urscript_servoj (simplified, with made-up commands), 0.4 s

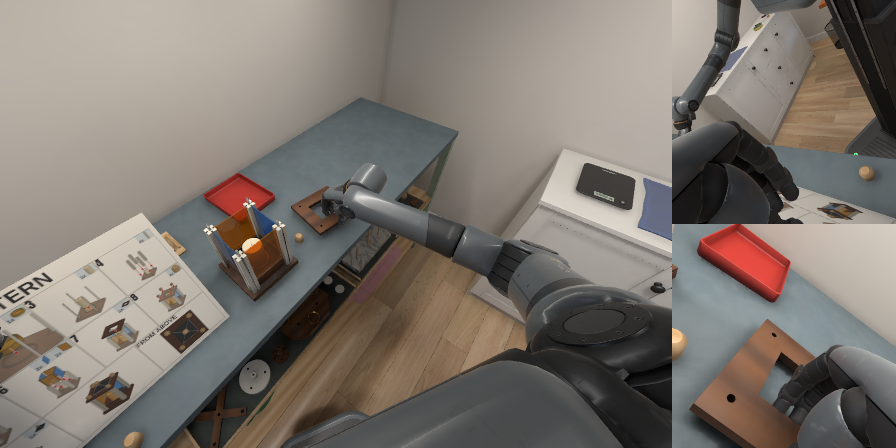R joints 29 44 -40 89 40 -50 20, 645 -220 28, -1 0 -100, 94 34 -1, 34, tips 16 21 123, 26 72 124, 6 72 124, -13 41 58. L joints -13 76 27 114 121 -102 -76, 371 402 246, 1 0 -100, 18 98 0, 15, tips 17 -31 124, 25 -63 125, 6 -62 125, -14 -63 121. Torso joints 740. Base. Camera 124 -27 642, 61 -23 -76, -35 -94 0
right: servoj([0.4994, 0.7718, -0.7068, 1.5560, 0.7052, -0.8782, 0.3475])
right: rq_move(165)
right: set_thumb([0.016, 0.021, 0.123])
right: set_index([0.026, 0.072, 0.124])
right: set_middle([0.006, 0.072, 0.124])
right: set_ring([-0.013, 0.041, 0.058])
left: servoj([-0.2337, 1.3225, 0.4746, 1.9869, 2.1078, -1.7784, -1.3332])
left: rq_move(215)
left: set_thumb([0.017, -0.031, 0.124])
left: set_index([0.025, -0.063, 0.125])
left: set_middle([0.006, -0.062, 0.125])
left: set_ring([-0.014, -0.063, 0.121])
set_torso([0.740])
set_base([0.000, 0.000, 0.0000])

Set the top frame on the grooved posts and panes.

right: servoj([0.5293, 0.8709, -0.6244, 1.8124, 0.7813, -1.0924, 0.4113])
right: rq_move(205)
right: set_thumb([0.019, 0.052, 0.113])
right: set_index([0.025, 0.055, 0.120])
right: set_middle([0.006, 0.056, 0.119])
right: set_ring([-0.013, 0.042, 0.057])
left: rq_move(214)
left: set_index([0.025, -0.062, 0.125])
left: set_ring([-0.014, -0.062, 0.121])
